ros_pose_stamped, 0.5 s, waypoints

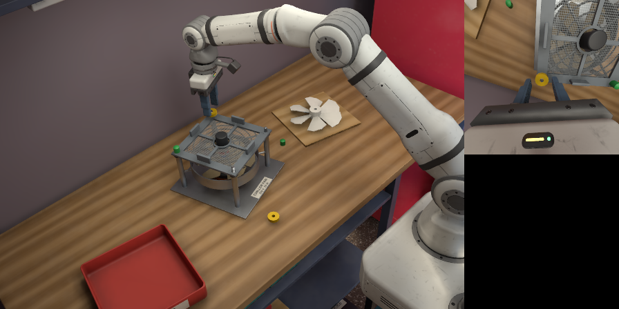R 707 163 164, 1 0 -100, -47 88 0, 42. Camera -188 773 941, 60 -44 -66, -66 -75 -9
pose: {position: {x: 0.7075, y: 0.1629, z: 0.1643}, orientation: {x: -0.241, y: 0.971, z: -0.001, w: 0.003}}
gripper: {position: 0.0419}

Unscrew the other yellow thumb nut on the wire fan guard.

pose: {position: {x: 0.7067, y: 0.1641, z: 0.1493}, orientation: {x: -0.241, y: 0.971, z: -0.001, w: 0.003}}
